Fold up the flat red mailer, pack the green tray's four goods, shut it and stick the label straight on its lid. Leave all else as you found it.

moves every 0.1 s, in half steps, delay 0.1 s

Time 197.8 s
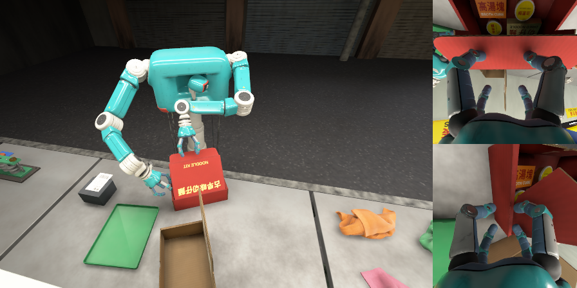C538 R434686400549586512576464447044t500471623i529500623m500529623r471500623e366625450 L465650424514583446554540574081t500548623i548500623m500453623r453500623e529606464

R506526503500502500500
R502524504
R500518504500500500500
R500516504m500500501
hold
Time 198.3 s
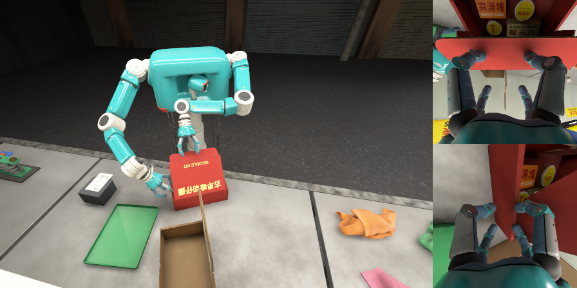C538 R435690400551585512576462446044t500471623i530500622m500529622r471500623e368627451 L465650424514583445555540574081t500548623i547500623m500453623r453500623e529606464

Ri498500502
L500502500
R500516504 L499518503503500501500
R502518504i497500502 L498538505507500501500
L498546505508500502500i501500500
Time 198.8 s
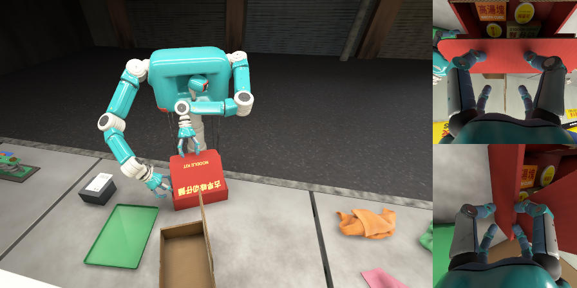C538 R435689400552585513575462446044t500471623i530500623m500529623r471500623e368627451 L465653424514584447554539575081t500548623i547500623m500453623r453500623e529607465

L498548505508500502500
L502548499505500502500i502500501
Ri497500501 L504550491e499516507
L507552478i502500500
Rm500501500 L511550469504498498500i501500500m500494501
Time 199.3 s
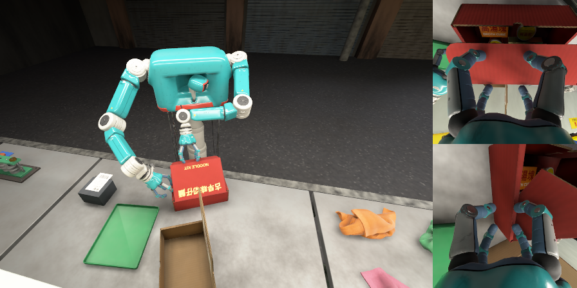C538 R436689400552585513575462446044t500471623i529500623m500528623r471500623e369627451 L464665426512586450554537576078t500548623i549500624m500456622r452500623e528613467

L508540473i499500500
Ri497500501 L505534479i498500500m500498500
L503534485i497500500m500500501
L502536492503500501500i496500500m500501500
Rm500502500 L501530502508500502500
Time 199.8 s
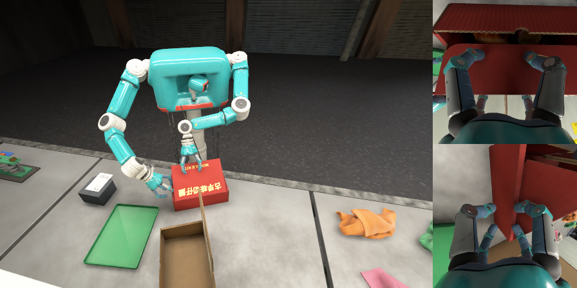C538 R436689400552585513575462446044t500471623i529500623m500528623r471500623e369627451 L466676421512587452554535576083t500548623i551500623m500451623r451500623e527617469

L499522507514500504500i495500500r502500501
Ri496500501 L500512504511498503500t500495500i493500500m500506500r507500500
L500504500t500492500i489500500m500510500r511500500
Li490500500
Lt500494500r511500500
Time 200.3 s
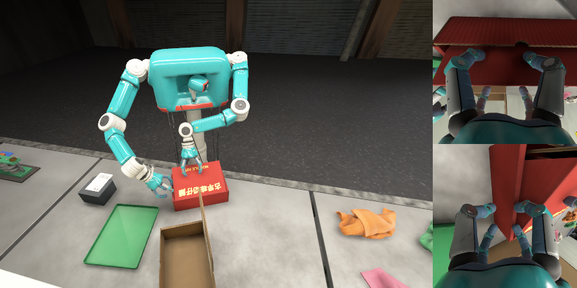C538 R436689400552585513575462446045t500471623i530500623m500529623r471500623e369627451 L466680422511590458553531579081t500546623i549500623m500452623r451500623e526619470

Rm500501501
hold
L499498498500500500500t500497500i494500500m500507500r508500500
Ri495500500
hold
Rm500501500 Lt500497499
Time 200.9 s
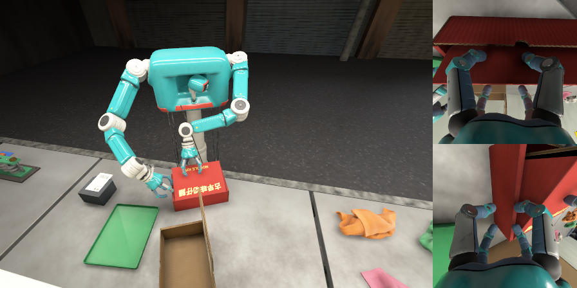C538 R436689400552585513575462446044t500471623i530500623m500529623r471500623e369627451 L466680422511590458553531579078t500545623i547500623m500454623r453500623e526619470

hold
L499498498500500500500
hold
Ri494500500 Li494499500
Lr507499499
R494510506 Lt500498500i496500500m500504500r504500500
R488490504 Lt500499500i499500500m500501500r501500500
R475468500m500499500 L502502499508502502500t500501500i501500500m500499500r498500500
R454440490i501500500m500499500 L506510503523504506500t500503500i503500500m500497500r497500500
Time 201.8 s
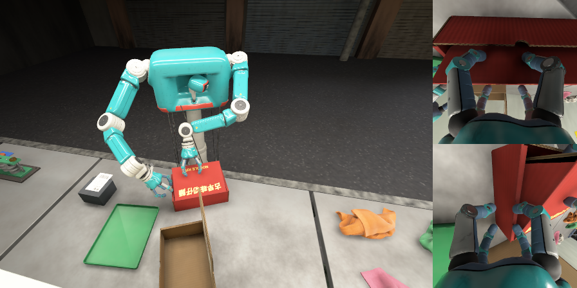C538 R434688401550585513576464446045t500471623i525500623m500529623r471500623e368627451 L466680422511590458553530579078t500545623i548500623m500454623r453500623e526619470

R437432488491492505500i503500500 L509516504539506509500t500503500i503500500m500497500r496500500
R434440490474474516500i504500500 L508520502549504510500m500498500
R443456494461456525500 L503520501551502511500i501500500
R462474500453446532500 L500516500546500510500i499500500r500500501
R476490506450442533500 L500510500533500507500r501500500
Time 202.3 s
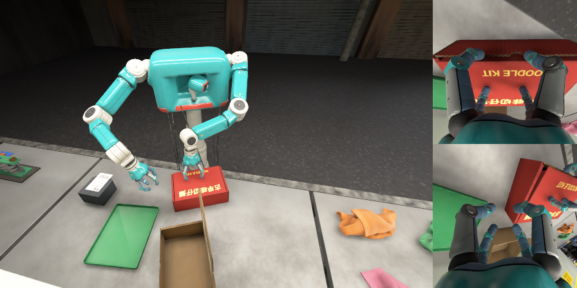C538 R419674398536593504590466473044t500471623i528500623m500528623r471500623e355618451 L467685423501600494554504584086t500549623i551500623m500449623r449500623e523618470

R481496508448440534500 L499504503
R483496507447440533500 L499502503505500502500i499500500m500501501
R483496507447442533500
R481498508448442534500 Lr502500501
R481498508448442534500
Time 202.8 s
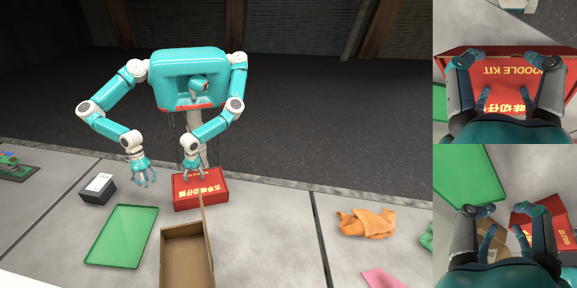C538 R413673399512594469593500537044t500471623i528500623m500528623r471500623e348612453 L467686423499600505554497584086t500549623i550500623m500449623r449500623e518617470

R481498508447442533500 L500504504502502499500m500501501r503500501
R479498507447440533500
R478498505447440533500
R478500505447442533500
R478498505447442533500 Lr503500500
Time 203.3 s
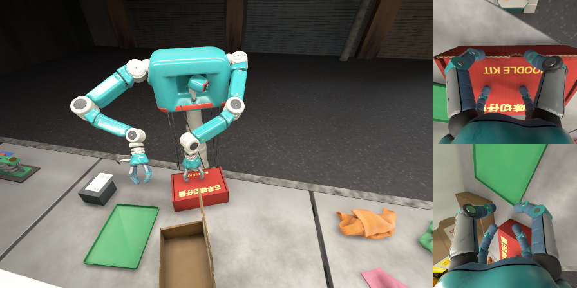C538 R407673399513573433552552567044t500471623i528500623m500528623r471500623e339610460 L467686423499600504554497584086t500549623i550500623m500449623r449500623e518617470

R477498503447442533500 Lm500502500
R477498503449444532500 Lr504500500
R481500503456452528500
R485498501464462521500
R489496501473472514500 Lm500502501
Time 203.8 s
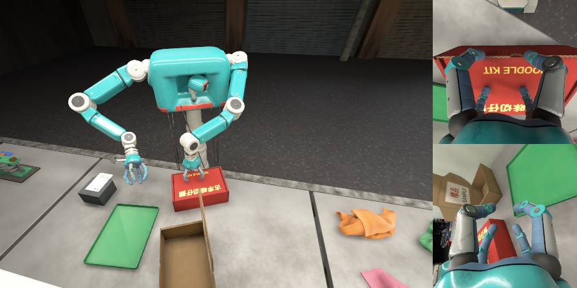C538 R403672400534546418500587549044t500471623i528500623m500528623r471500623e330609470 L467686423499600504554497584086t500549623i550500623m500449623r450500623e518617470

R491498500483480511500
R496498500491490505500 Lr504500501
Lm500503501
hold
R500498500
Rt500499500i502500501m500501500r498500501
Rt500490503i515500503m500510503r486500503 Lr504500500
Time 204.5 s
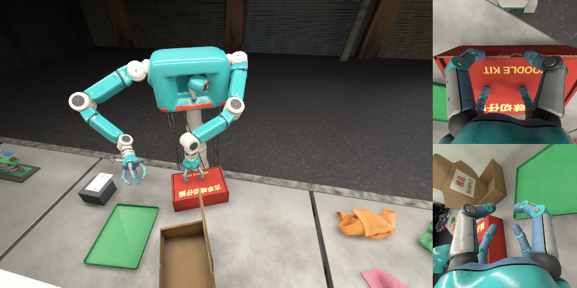C538 R401672400541540418489591539044t500471623i528500623m500528623r471500623e328610474 L467686423499600504554497584086t500549623i550500623m500450624r450500623e518617470

Rt500478504i536500501m500526504r461500501
Rt500466501i558500489m500537501r442500490
Rt500469498i552500483m500534497r448500483
Rt500479496i534500484
Rt500488497i514500491m500511497r487500490 Lr502500500
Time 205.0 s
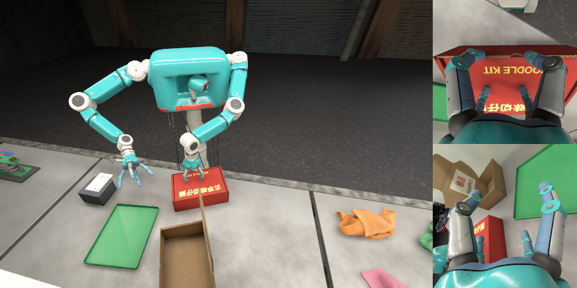C538 R401672400541540418489591539100t500444627i572500623m500557627r426500623e328610474 L467686423499600504554497584085t500549623i550500623m500450623r451500623e518617470

Ri506500495r493500494
Rt500498499i503500497
Rt500508500i502500498m500494500 L500494504502502499500t500494500i494500500m500507500r508500500
R501498497t500513500m500488500 L500470504500506500500t500489500i488500500m500511500r512500500
Rt500512500 L504448498495518503500t500488500m500511499r512500500
